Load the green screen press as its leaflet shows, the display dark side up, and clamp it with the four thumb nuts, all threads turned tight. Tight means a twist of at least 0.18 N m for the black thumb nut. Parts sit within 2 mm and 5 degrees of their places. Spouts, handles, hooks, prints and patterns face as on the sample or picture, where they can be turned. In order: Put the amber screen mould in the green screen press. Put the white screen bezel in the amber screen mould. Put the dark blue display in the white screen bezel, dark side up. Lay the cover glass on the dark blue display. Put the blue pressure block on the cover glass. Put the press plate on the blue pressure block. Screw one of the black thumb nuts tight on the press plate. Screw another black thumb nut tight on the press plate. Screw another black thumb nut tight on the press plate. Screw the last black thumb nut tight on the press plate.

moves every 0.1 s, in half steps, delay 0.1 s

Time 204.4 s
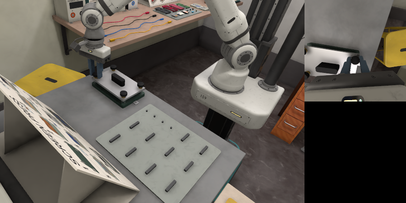C540 R455624432500600500411500545025e533516445

R500500500500526500500
R500500500500524500500
hold
hold
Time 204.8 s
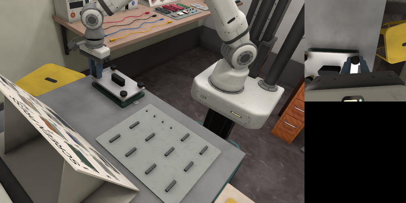C540 R455624432500600500418500557025e533516445

hold
R500500500500504500500
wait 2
R500498500500502500510
hold
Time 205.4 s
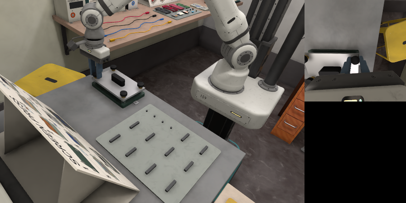C540 R455624432500600500419500558025e532516445

R500496500
R500494500
R500488500
R500482500
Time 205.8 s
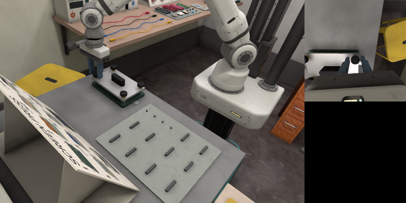C540 R455624432500600500419500559035e533516445

R500472500
R502462502500500500525
R508454501
R516450503
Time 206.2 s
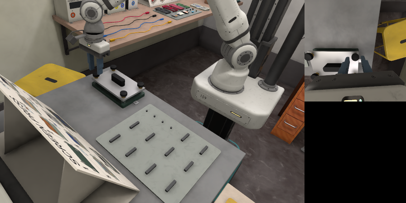C540 R455618432500600500419500559035e535514446

R528450504
R535452505
R535458505
R529466506
